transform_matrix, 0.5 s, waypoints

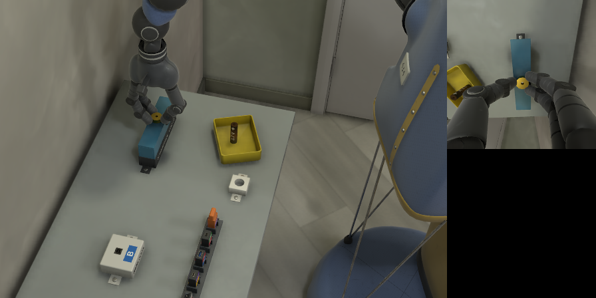R 695 -108 893, 0 1 -100, 90 -43 0, 15, tips 0 -21 176, 15 16 178, -15 17 178. Camera 674 1102 2117, -7 -66 -74, -100 9 2
matrix: 0.428 0.904 0.000 0.695 0.904 -0.428 0.006 -0.108 0.005 -0.003 -1.000 0.893; gripper: 0.015; thumb: 0.000 -0.021 0.176; index: 0.015 0.016 0.178; middle: -0.015 0.017 0.178

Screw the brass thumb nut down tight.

matrix: 0.991 0.136 0.003 0.696 0.136 -0.991 0.003 -0.109 0.004 -0.003 -1.000 0.893; gripper: 0.000; thumb: 0.000 -0.011 0.173; index: 0.015 0.009 0.175; middle: -0.015 0.008 0.175
